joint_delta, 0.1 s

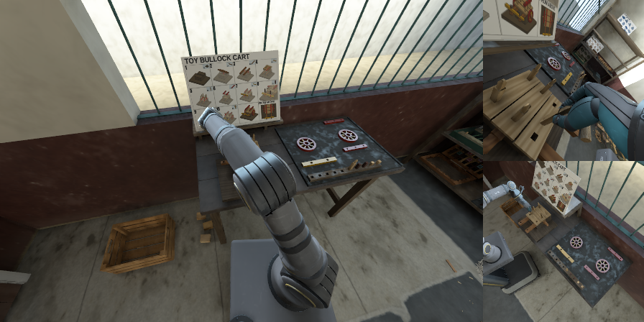R joints -53 30 -29 82 -25 80 110, 491 135 963, 5 -2 -100, 23 -97 4, 1, tips 13 30 104, 13 49 105, 6 38 53. Torso joints 479. Base. Camera 17 157 1448, 65 -2 -76, -3 -100 0

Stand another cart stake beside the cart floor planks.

R483521509481519534541499t501512496i502488496m500500500 B500500500
